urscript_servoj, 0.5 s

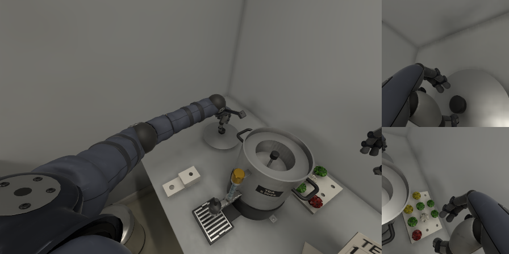R joints 128 57 -115 123 -101 64 -121, 499 -199 373, 0 0 -100, 99 17 0, 37, tips 15 21 124, 24 72 126, 6 73 125, -10 40 66, -21 39 60. L joints 55 22 -53 57 34 -56 31, 724 204 85, -1 0 -100, -100 -1 1, 47, tips 15 -16 124, 24 -78 125, 6 -78 125, -10 -41 66, -21 -39 59. Torso joints 722. Base. Camera 121 40 685, 61 35 -71, 50 -87 0
servoj([2.2322, 0.9937, -2.0158, 2.1412, -1.7551, 1.1112, -2.1094]) # right
rq_move(157) # right
set_thumb([0.015, 0.021, 0.124]) # right
set_index([0.024, 0.072, 0.126]) # right
set_middle([0.006, 0.073, 0.125]) # right
set_ring([-0.010, 0.040, 0.066]) # right
set_little([-0.021, 0.039, 0.060]) # right
servoj([0.9583, 0.3788, -0.9303, 0.9861, 0.5857, -0.9740, 0.5406]) # left
rq_move(130) # left
set_thumb([0.015, -0.016, 0.124]) # left
set_index([0.024, -0.078, 0.125]) # left
set_middle([0.006, -0.078, 0.125]) # left
set_ring([-0.010, -0.041, 0.066]) # left
set_little([-0.021, -0.039, 0.059]) # left
set_torso([0.722])
set_base([0.000, 0.000, 0.0000])

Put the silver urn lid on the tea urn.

set_middle([0.006, 0.074, 0.125]) # right
servoj([0.9508, 0.3710, -0.9314, 0.9694, 0.5779, -0.9539, 0.5391]) # left
set_thumb([0.015, -0.015, 0.125]) # left
set_base([0.000, 0.000, 0.0001])
